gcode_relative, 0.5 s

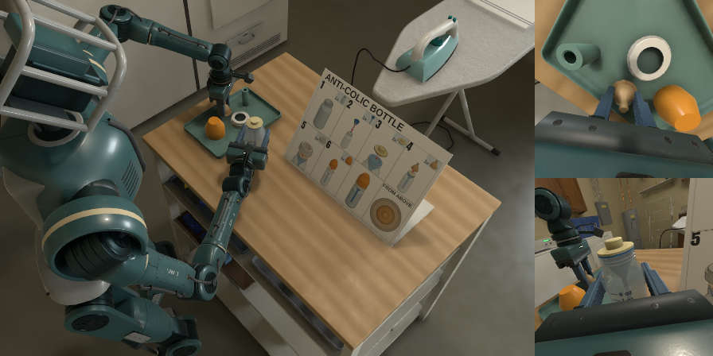R 490 202 94, 55 83 0, 83 -55 0, 60. L 446 390 30, -1 1 -100, -58 -81 -1, 33. Base. Camera 189 -755 1185, 20 57 -80, 94 -34 0

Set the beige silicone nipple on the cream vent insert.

T1 G91 G1 X0.0 Y0.0 Z0.0 A0.0 B0.0 C0.0 S50.1
T2 G91 G1 X12.5 Y-62.2 Z79.2 A0.0 B-0.2 C7.4 S23.0
